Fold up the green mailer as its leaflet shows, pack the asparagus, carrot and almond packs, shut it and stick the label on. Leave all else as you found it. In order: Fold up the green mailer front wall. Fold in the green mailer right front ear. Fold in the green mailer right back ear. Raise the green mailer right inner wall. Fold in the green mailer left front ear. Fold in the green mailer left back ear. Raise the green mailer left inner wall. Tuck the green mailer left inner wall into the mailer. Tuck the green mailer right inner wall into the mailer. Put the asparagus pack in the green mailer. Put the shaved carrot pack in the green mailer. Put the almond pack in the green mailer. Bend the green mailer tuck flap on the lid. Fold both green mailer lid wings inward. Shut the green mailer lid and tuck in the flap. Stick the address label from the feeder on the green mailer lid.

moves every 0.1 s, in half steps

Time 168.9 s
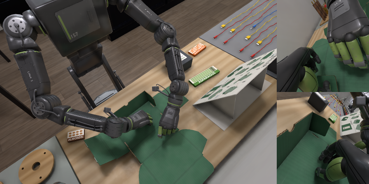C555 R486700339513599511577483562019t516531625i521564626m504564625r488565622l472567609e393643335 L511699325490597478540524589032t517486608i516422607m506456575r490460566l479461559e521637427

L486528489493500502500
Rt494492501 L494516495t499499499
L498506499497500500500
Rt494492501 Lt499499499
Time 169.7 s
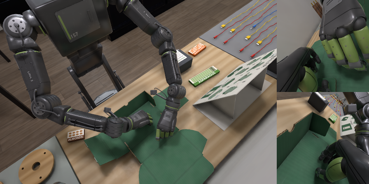C555 R486700339513599511577483562020t516530624i521564626m504564625r488565622l472567609e393643335 L510702324489596475540527588029t515483607i516422607m506456575r490460566l479461559e518640426

L524450521507506498500
Rt493491502 L539446532504506498500t500501500e541464529
L549452542504504498500t501501500
L547446548508508496500
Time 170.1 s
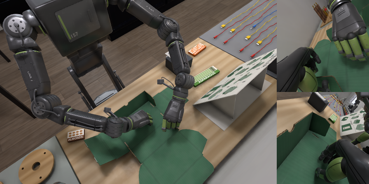C555 R486700339513599511577483562020t515529624i521564626m504564625r488565622l472567609e393643336 L519690332491598480544522587029t516484607i516422607m506456575r490460566l479461559e526633432

L540440553512514494500
L539458567511514496500
L541484581507512498500
L542498590504512498500
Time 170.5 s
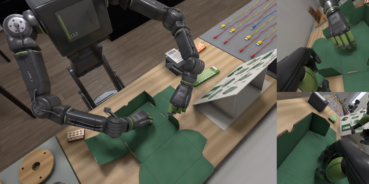C555 R486700339513599511577483562020t515530625i521564626m504564625r488565622l472567609e393643335 L527683348492599487553515583030t516484607i516422607m506456575r490460566l479461559e533627443

L541502591503512500500
L541512589503510500500e513488565
Rt493492501 L537526583504508498500
L532546574505506496500
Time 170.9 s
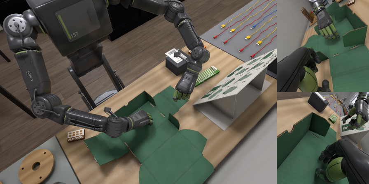C555 R486700339513599511577483562020t515529625i521564626m504564625r488565622l472567609e393643335 L536687368493599489559513580030t516484607i516422607m506456575r490460566l479461559e536625458

Rt493492500 L524562564505504496500
L519564552507502498500
L514554541504500498500
L507530520
